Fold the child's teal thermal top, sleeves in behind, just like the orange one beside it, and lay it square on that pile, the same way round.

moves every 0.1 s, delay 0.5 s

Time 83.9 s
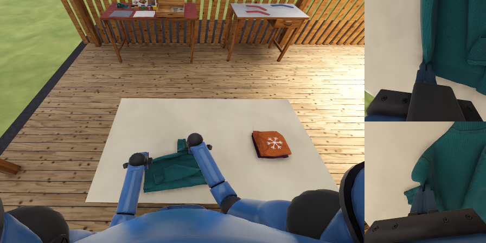C554 R515711348499596528501528404003e548652261 L446720331497594535509535407002e446653233 E497554

R502504483511494501500 L501500496510500500500
R501505483511494502500 L501500496510500501500
R501506484511495502500 L500501496510500501500
R501507486511495502500 L500501496509500501500
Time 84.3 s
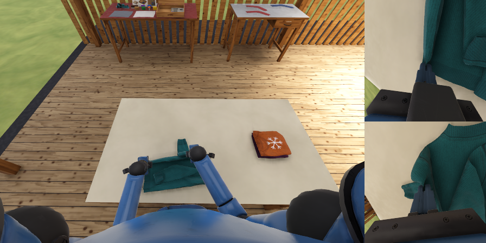C554 R516709339496591542509542410003e555653246 L446719329495588548508548413002e445651224 E497554

R500507488510495502500 L500501496508500501500
R501507491508496502500 L500502497507500501500
R501508492507497502500 L500502497506500500500
R501508492507497502500 L500502498506500500500
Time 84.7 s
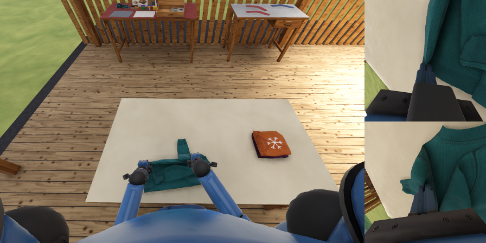C554 R516710332490583555515556419003e562651233 L446719327494579560507561421002e444649217 E497554

R501508493507497502500 L500502498506500501500
R501508495506498501500 L500502498505500501500
R500506497505498501500 L500502498504500500500
R500504498503498501500 L500501499503500500500
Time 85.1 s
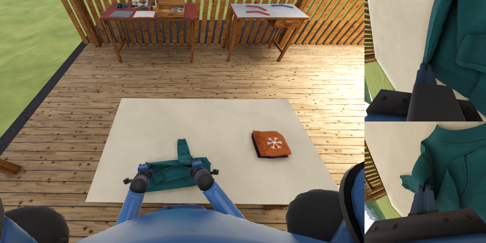C554 R517714327483574566518568429003e569649225 L446720326493572569507570429002e443648212 E497554

R500504498502499501500 L500501500502500500500
hold
L500500500
hold
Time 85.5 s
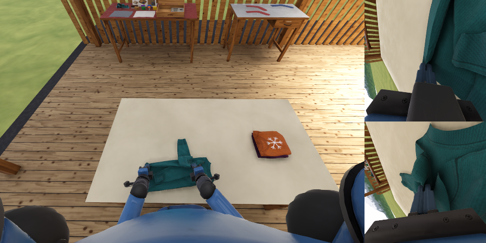C554 R517717324479567572519575436003e572647222 L446721325493566575506575434002e442647210 E497554

hold
R500500500500500500517 L500499500500500500516
hold
hold
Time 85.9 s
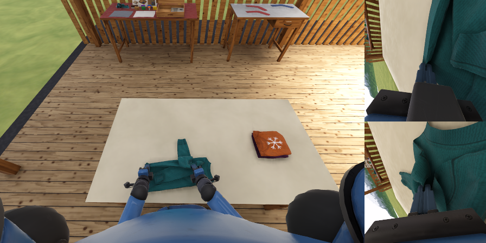C554 R517718323477565573519576438003e572647221 L446721325493564576506577436002e442647209 E497554

hold
hold
hold
hold
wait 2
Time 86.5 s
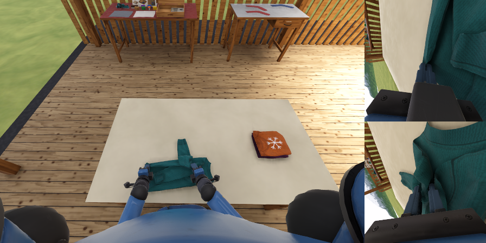C554 R517719324477565573519576438020e572647221 L446721325493564576506577436002e442647209 E497554

hold
R501497496 L500496494
R502493492500500500503 L501492489500500500505
R503490489 L501489489498500500500
R505488488500500500506 L501487491496500500509
R506487492498501499500 L503485497494500500500
R506487497495503499503 L505485502491500499513
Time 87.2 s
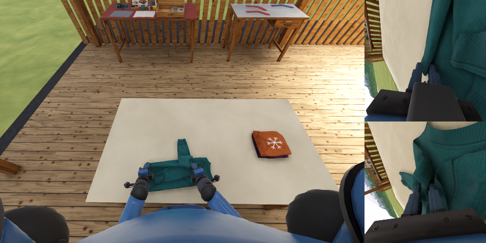C554 R517719324477565573519576438020e572647221 L446721325493564576506577436018e442647209 E497554

R507487500493504499500 L507484506489500499500
R508486500492503499500 L509485507489500499504
R509486500492503499500 L512487508489500499500
R510487499492503499505 L513488508489500499504
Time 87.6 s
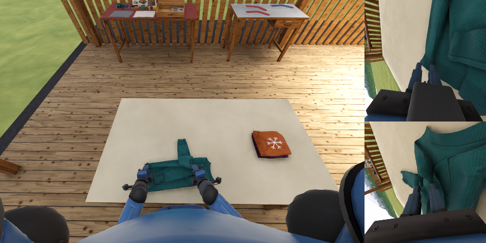C554 R519715319477565573519576438026e576645218 L447717321493566574506575434018e440645205 E497554

R511487499493503499500 L513490509489500499500
R512487500493503499503 L514493510489500499500
R513489500492504499500 L515496511490500499500
R513490500492504499503 L515499512491500499500
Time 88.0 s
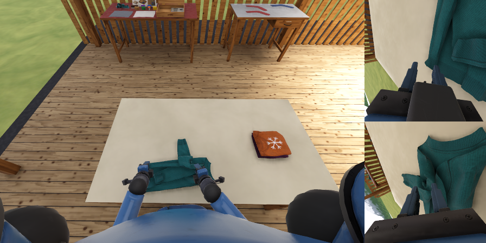C554 R522709318482572567517570430029e576644215 L450710322494577564507564423035e440646208 E497554

R513492500493503499500 L517500515492500499500
R514493500493503499500 L520500518492500499500
R515494501494504499500 L522500520492500499500
R516495502495504500500 L523500521492500499500
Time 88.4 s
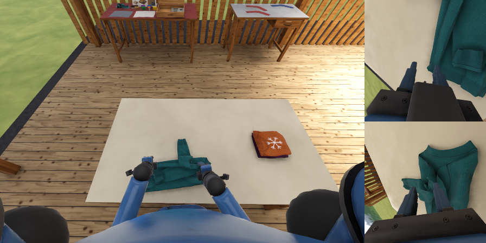C554 R527703318486579559515561422037e572644213 L456705326495587550508550414039e440650219 E497554

R518495502495504500500 L524500523492500499500
R519495503495504500500 L525499524492500499500
R520496504495504500500 L525499523493500499500
R522496505495504500500 L524500523493500500500
